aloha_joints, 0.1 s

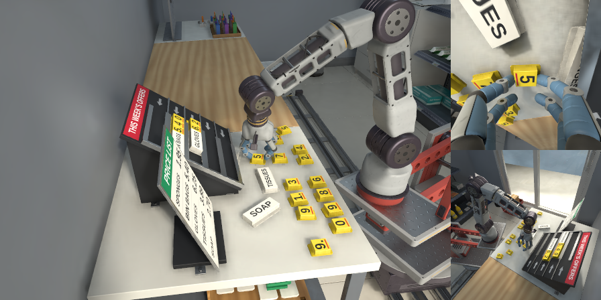R joints 14 12 109 -19 69 34, 720 -183 27, -22 -26 -94, 77 -64 0, 33, tips 19 -24 147, 18 25 147, -18 23 147, -18 -23 147. Torso joints 158. Base. Camera 1222 575 629, -38 -75 -55, -88 47 -4
[0.251, 0.216, 1.899, -0.337, 1.198, 0.594, 0.26, 0.019, -0.024, 0.147, 0.018, 0.025, 0.147, -0.018, 0.023, 0.147, -0.018, -0.023, 0.147, 0.158, 0.000, 0.000, 0.000]

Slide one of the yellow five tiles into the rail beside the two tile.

[0.251, 0.215, 1.899, -0.337, 1.198, 0.594, 0.14, 0.019, -0.017, 0.144, 0.018, 0.015, 0.144, -0.018, 0.016, 0.144, -0.018, -0.015, 0.143, 0.158, 0.000, 0.000, 0.000]
